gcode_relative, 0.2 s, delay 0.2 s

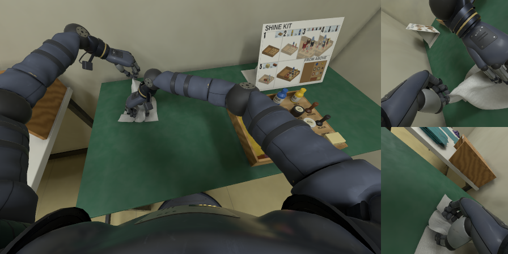R 528 213 16, 7 2 -100, -1 100 2, 42, tips 15 19 124, 21 77 125, 4 77 125, -13 77 121, -28 79 110. L 684 245 114, 24 1 -97, -11 99 -1, 0, tips 16 -45 122, 22 -57 126, 4 -55 124, -13 -51 122, -28 -53 109. Base. Head -3 57. Camera 119 -3 526, 54 -3 -84, -5 -100 0

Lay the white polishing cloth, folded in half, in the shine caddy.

T1 G91 G1 X0.0 Y0.0 Z0.0 A0.0 B0.0 C0.0 S49.4
